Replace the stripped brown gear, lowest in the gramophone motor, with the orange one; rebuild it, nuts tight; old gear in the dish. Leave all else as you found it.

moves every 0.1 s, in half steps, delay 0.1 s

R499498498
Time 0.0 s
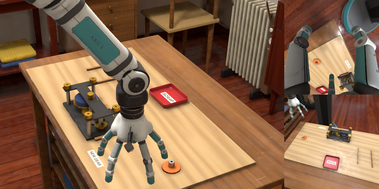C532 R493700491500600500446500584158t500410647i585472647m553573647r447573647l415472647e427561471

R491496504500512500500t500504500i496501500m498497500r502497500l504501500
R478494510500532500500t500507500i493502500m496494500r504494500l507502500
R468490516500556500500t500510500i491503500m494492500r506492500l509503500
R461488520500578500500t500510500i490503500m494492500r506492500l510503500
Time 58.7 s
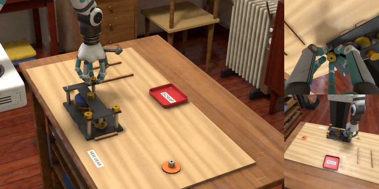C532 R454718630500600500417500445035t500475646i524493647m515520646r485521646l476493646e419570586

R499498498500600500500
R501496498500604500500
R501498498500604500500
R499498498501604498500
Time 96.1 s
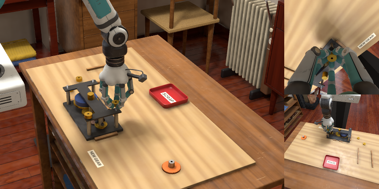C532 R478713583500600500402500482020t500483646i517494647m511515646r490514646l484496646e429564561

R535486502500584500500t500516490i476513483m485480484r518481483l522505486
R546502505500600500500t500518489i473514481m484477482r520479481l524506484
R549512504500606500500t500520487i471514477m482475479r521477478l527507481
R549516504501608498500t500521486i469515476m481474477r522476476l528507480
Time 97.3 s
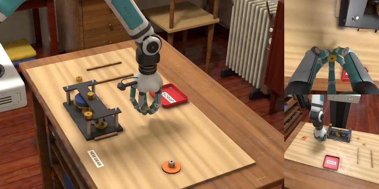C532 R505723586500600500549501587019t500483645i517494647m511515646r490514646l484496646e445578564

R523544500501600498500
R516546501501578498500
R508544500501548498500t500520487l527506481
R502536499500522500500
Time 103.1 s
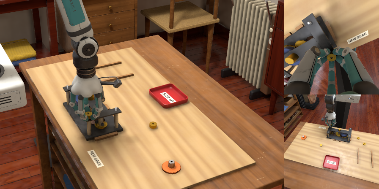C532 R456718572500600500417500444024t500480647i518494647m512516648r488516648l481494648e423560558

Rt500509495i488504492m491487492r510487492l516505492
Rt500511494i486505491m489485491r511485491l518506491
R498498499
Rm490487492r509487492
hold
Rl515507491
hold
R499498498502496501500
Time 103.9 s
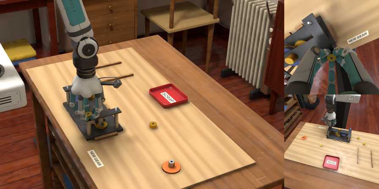C532 R455718572500600500417500444021t500481646i517495646m511515647r490515646l483494647e423560558

R499498498502474501500
R499498498501446498500
R499498498501418498500
R499498498500402500500
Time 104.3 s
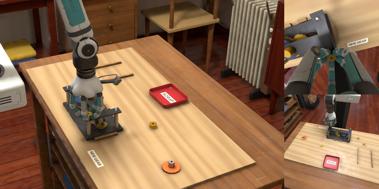C532 R456718572500600500436500423021t500482646i517495646m511515647r489515646l483494647e423560558

R499498498500396500500t500511494i483504490m488485490r510485491l517508490
R499498498500394500500t500513493i480505488m486483488r512483489l520509488
R499498498500392500500t500514492i479506487m486482487r512482488l521510487
R499498498500392500500
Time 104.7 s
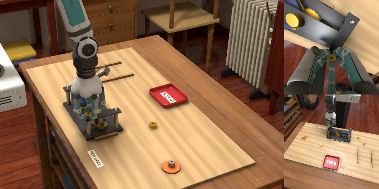C532 R456718572500600500508500400020t500481646i517495646m511515647r489514647l483493647e423560558

R499498498502394501500
R499498498502394501500
R499498498500394500500
R499498498500392500500
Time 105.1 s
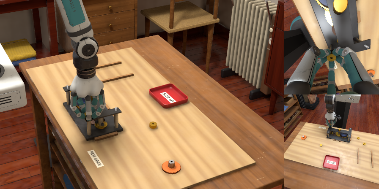C532 R456718572500600500570500429020t500482646i517495646m511514647r489514646l483493647e423560558

R499498498500392500500
R499498498500394500500
R499498498500394500500
R499498498500392500500
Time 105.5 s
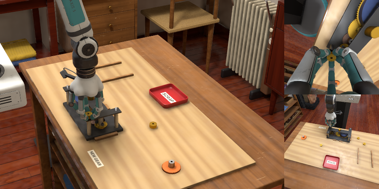C532 R455718572500600500600500510020t500482646i517495646m511514647r489514647l483493647e423560558

R499498498500392500500i479505487r513483488l520511487
R499498498499394502500
R501498498499394502500
R501498498500394500500
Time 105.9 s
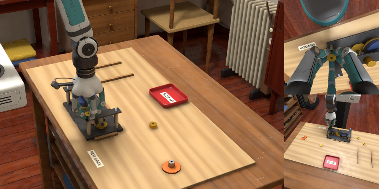C532 R455718572500600500570500571020t500482646i516495646m511515647r490514647l483494647e423560558

R501498498500394500500
R501498498500392500500
R501498498500392500500
R501498498500394500500
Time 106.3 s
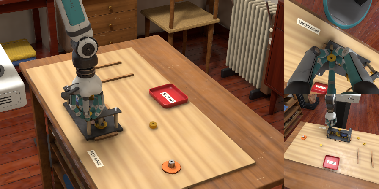C532 R455718572500600500488500599020t500482646i517495646m511514647r490514647l483494647e423560558

R501498498500394500500
R501498498500392500500
R501498498500392500500
R501498498500394500500
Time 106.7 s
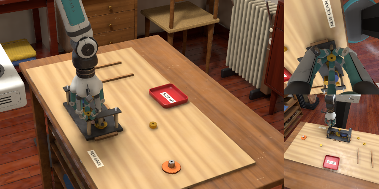C532 R455718572500600500421500561020t500482646i517495646m511514647r490514647l483494647e423559558

R501498498500394500500t500513493i481505488m487485489r510484489l519510488
R501498498500404500500t500506497i491502495m494493495r505492495l509505495
R501498498500422500500t500499500i500500501m500499500r501500500l500500501
R499498498500450500500i501500500m501500500r500501500l499500500
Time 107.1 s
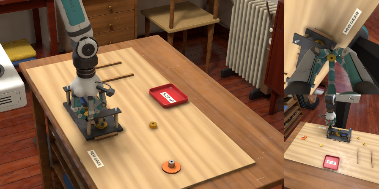C532 R456718572500600500400500492022t500481646i517495646m511515647r489515647l483494647e423559558

Rt500499500i501499500
Rm500500499r500500499l499500499
Rt500498499i501499499m501501499r499501499l498500499
Rt500495499i505498499m503504499r497504499l495499499
Rt500494500m503505499r496505499l494499499
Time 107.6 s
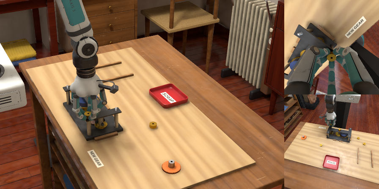C532 R456717572500600500403500478025t500480646i519494647m512516647r488516647l481493647e423559558

Rt500497501m502503500r497503500l496499500
R498498499500512500500
R500498500500538500500i501500501r500500501
R501498498500566500500
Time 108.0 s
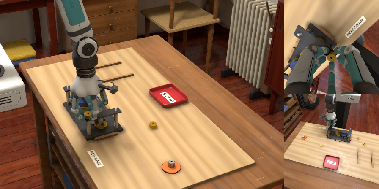C532 R455717572500600500402500481035t500475646i523493646m515520646r485520646l476492646e423559558

R499500498500588500500l501501500
R499500498501602498500
R499500498501606498500
R499498498500606500500
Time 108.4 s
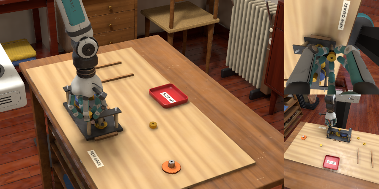C532 R456718572500600500409500541035t500475646i524493647m515520646r485520647l476492647e423559558

R499498498500606500500
R501498498500606500500
R501500498500606500500
R499500498500606500500
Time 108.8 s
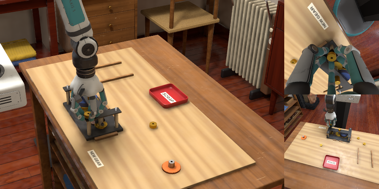C532 R456718572500600500464500593035t500475646i524493647m515520646r485520647l476493646e423559558

R498498499500606500500
R498498499500608500500
R501498498500608500500
R501498498500606500500
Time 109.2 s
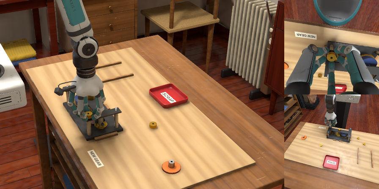C532 R455718572500600499542501591035t500475646i524493647m515520646r485520647l477493646e423560558

R501498498501606498500
R499500498501606498500
R499500498500606500500
R499498498500606500500
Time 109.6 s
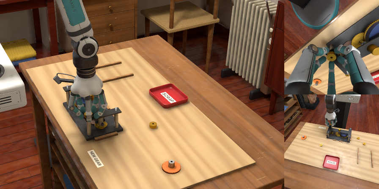C532 R456718572500600500590500543034t500475646i524493647m515520646r485520647l477493646e423560558

R499498498500606500500
R499498498500606500500
R501498498500608500500
R501498498501608498500
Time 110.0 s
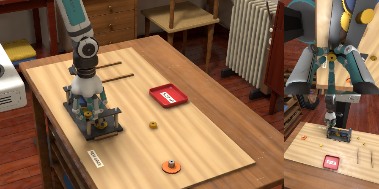C532 R455718572500600499594500466034t500475646i524493647m515520646r485520647l477493646e423560558

R499500498501606498500t500503500i496501500m498498500r502497500l503501500
R498500499500606500500t500505500i495501500m497497500r503496500l505501500
R498498499500600500500i494501500m497496500r503496500
R499498498500586500500t500505500i494502500m497496500r504495500l505501500
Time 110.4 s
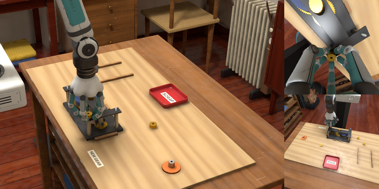C532 R456718572500600500532500405030t500477646i522493647m514519647r486518647l478493647e423560558

R499498498500562500500t500505500i494502500m497496500r504495500l505502500
Rt500500499i499501499m497496500r501499499l505502500
R499500498501494498500t500502499i497501498m499499499r501497498l502501499
R499500498501464498500t500506497i491503495m496494496r505491495l508502496
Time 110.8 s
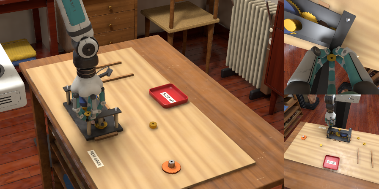C532 R455717572499600500487500401024t500480647i518494648m511516647r489517648l482494648e423559558

R501500498500436500500t500511495i484506492m492489493r509486492l514504492
R501498498500412500500t500515492i480507488m490484489r513483488l519507488
R499498498502400501500t500514493i481506489
R499498498502394501500m492485490r512484489
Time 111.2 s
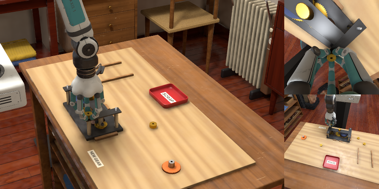C532 R456718572500600500530500405021t500481647i517495647m510515646r489515647l483494647e423560558

R499498498500394500500
R499498498500394500500
R499498498500394500500
R501498498500394500500
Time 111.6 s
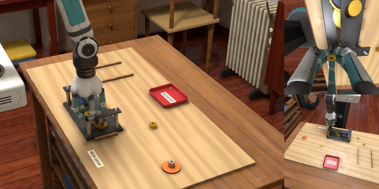C532 R455718572500600500589500454021t500481646i517494647m510515646r490515647l483494647e423560558

R501498498500392500500
R501498498500392500500
R501498498500394500500
R501498498500394500500
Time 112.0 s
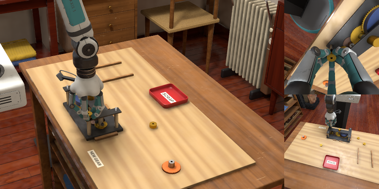C532 R455718572500600500595500531021t500481647i517494647m510515646r490515647l483494647e423560558

R501498498500394500500
R501498498500394500500
R501498498500394500500
R501498498500394500500
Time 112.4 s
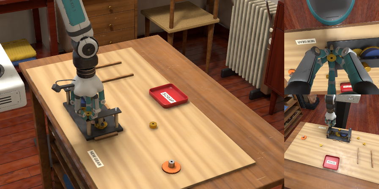C532 R455718572500600499545501589021t500481647i517494647m510515646r490515647l483494647e423560558

R501498498502394501500
R501498498502394501500
R501498498500394500500
R501498498501394498500m492484490r510483489l518507489
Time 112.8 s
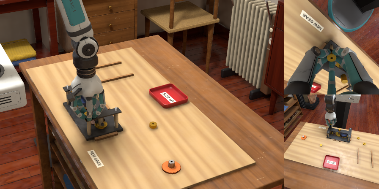C532 R455718572500600500469500595021t500481647i517494647m510515646r490515647l483494646e423560558

R501498498501392498500
R501498498500392500500
R501498498500394500500
R501498498500400500500t500509495i487504493m495489494r506488493l512504493
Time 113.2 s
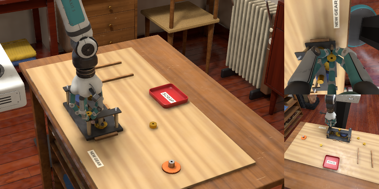C532 R455718572500600500410500544021t500482646i517494647m510515646r490515647l483495646e423559558

R499498498500414500500t500502499i497501499m499497499r502497499l503501499
R499498498502434501500t500499500i501500500m500501500r500501500l499500500
R499498498502464501500
Rt500499499i500500499m501500499r500500499l499500499
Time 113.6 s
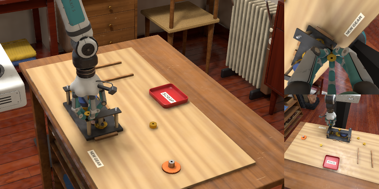C532 R456717572500600500402500482023t500480647i518494647m511516647r489516647l482494647e423559557

Ri501499499m501500499r500500499
Rt500496500i503498500m503502500r498503500l497499500
Rt500495500i506497499m504504500r496505499l495498500
Ri505499500r497503500
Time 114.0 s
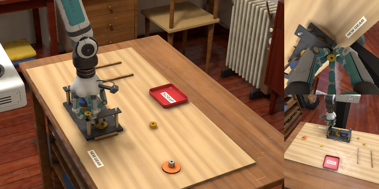C532 R456717572500600500403500477026t500479646i519493647m512517646r489518647l481494646e423559557

R499498498500504500500t500499500m502502500l497499500
R501498498500528500500i501500500
R501500498500556500500
R499500498500580500500
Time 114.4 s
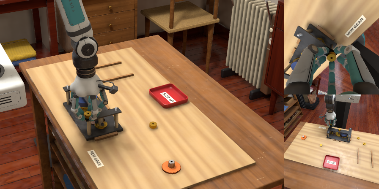C532 R456717572500600500401500486035t500475646i524492646m515520646r486521647l476492647e423559557

R499500498500596500500
R499498498500604500500
R498498499500606500500
R498500499500606500500
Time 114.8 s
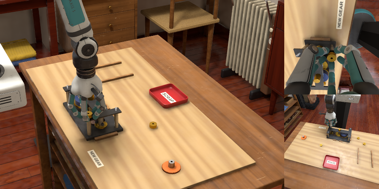C532 R456718572500600500409500542034t500475646i524492646m515520646r486521647l476492647e423559557

R499500498500606500500
R501498498500606500500
R501498498500606500500
R499498498500606500500
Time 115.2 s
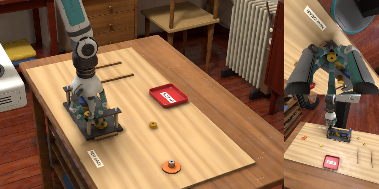C532 R456718572500600500475500597034t500475646i524492646m515520646r486521647l476492647e423559558

R499500498500606500500
R499500498500606500500
R501498498500606500500
R501498498500606500500
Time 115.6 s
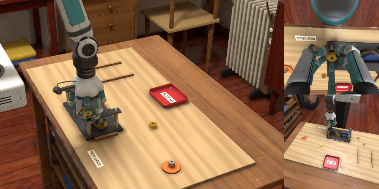C532 R456718572500600500551500586034t500475646i524492646m515520646r486521647l476492647e423560558

R498498499500606500500
R498498499500606500500
R499498498500606500500
R501500498500606500500
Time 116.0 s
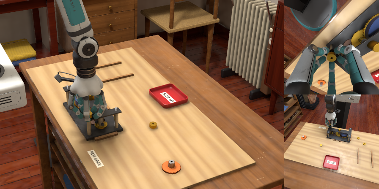C532 R455718572500600499597500524034t500475646i524492646m515520646r486521647l476492647e423560558

R501500498500606500500
R499498498501606498500
R499498498501606498500
R499498498500606500500t500501500i499501500m499500500r501498500l502501500
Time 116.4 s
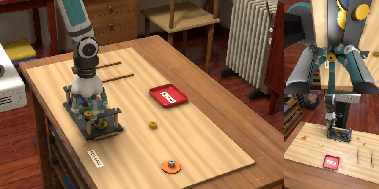C532 R456718572499600500590500457034t500475646i524492646m515520646r486521647l476492647e423560558

R499498498500606500500t500505500i496502500m498497500r503495500l505502500
R499498498500606500500
R499500498500592500500t500505500i496501500m498497500r503495500l505502500
R501500498500572500500t500499500i496501500m498497500r503495500l505502500
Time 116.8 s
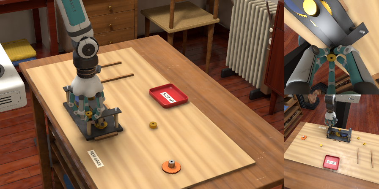C532 R455718572500600500523500403028t500479647i521493646m514519646r487517647l480493647e423560558

R501498498501542498500t500499500i496501501m498497501r502497500l505502500
R501498498501510498500i501500500m497497500r500499499l501500499
R500498500500474500500i501500499m497496500
R500500500500446500500m497495500
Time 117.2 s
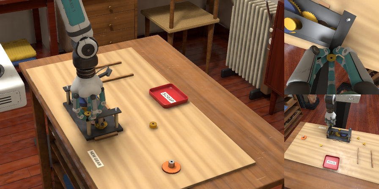C532 R455718572500600500490500400025t500479647i519493648m511516647r489516648l481495648e423559557

R501500498500422500500t500503499i494502498m498496498r504494498l507501498
R499498498500404500500t500508496i487504494m494490493r509489493l513504494
R498498499502396501500t500513494i481506491m490485489r513484490l519507490
R498498499502394501500t500513493i481506489m490484488r512484488l519508488
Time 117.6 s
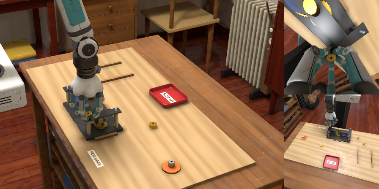C532 R456718572500600500543500410022t500479647i518494646m510515647r489514647l482493647e423560558

R499498498500394500500i482505490
R499498498500394500500m491484489
R499496498500394500500r511484489
R499498498500394500500
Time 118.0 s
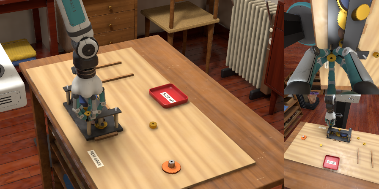C532 R456718572500600500594500466020t500481646i517495646m509515646r490514647l483494647e423560558

R499498498500394500500
R499496498500394500500
R499498498500394500500
R499498498500394500500
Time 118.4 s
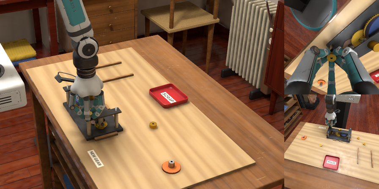C532 R456718572500600500590500543020t500481646i517494646m509515646r490514647l483494646e423560558

R499496498500394500500
R499498498500394500500i482506489m492485490l518508489
R499498498500394500500
R499496496500394500500
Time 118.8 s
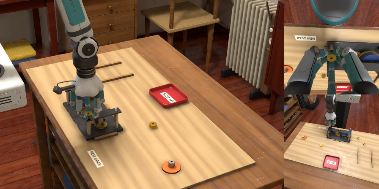C532 R456718572500600500533500594020t500481646i517495646m509515646r490514647l483494646e423560558

R499498496500394500500
R499498498500394500500
R499496498500394500500
R499498496500394500500t500511494r510483489
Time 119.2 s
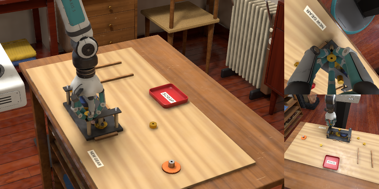C532 R455718572500600500466500594021t500481646i517495646m509515646r490515647l483495646e423560558

R501498496500394500500
R501496498500394500500
R501498498500396500500t500509495i484505491m494487492r509485490l516507490
R501498496500408500500t500504498i493502497m497494497r504493497l507503497
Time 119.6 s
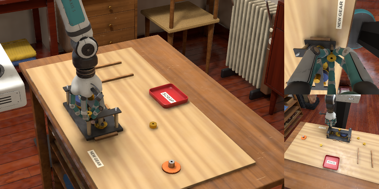C532 R455718572500600500405500533021t500481646i517495646m509515646r489514647l483494646e423559558

R501496498500424500500t500499500i500499500m500501500r500500501l499500500
R501498498500454500500i501500500r500501500
R501498498500482500500t500499500m501500500
Ri501500500r500500499l500500499
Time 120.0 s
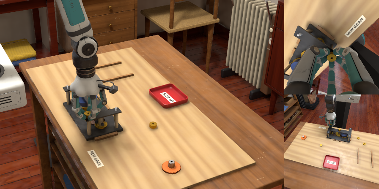C532 R455717572500600500402500479024t500479646i519495647m510517647r488516648l482494647e423559558

Rt500498500i502499500m502501500r499501499l498500500
Rt500496500i504498500m503502499r498503499l496499500
Rt500497500i503499500m503502499
Rt500499500i502499500
